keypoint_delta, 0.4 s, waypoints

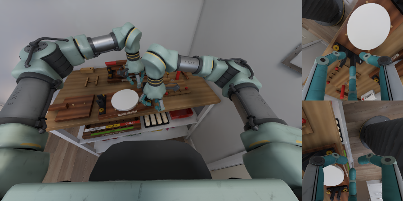R 14 400 303, 0 100 0, -47 0 -88, 28, tips 0 -22 132, 19 11 132, -19 11 132. L -82 382 450, 0 100 -1, -99 0 17, 40, tips 0 28 146, 25 -14 147, -24 -14 146. Base. Camera 555, 0 77 64, 100 0 0

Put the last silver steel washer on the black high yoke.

R497500500499500497504500505i500499500m500500500 L497500501497501500506501499t500500500i501500500m499500500 B574540570
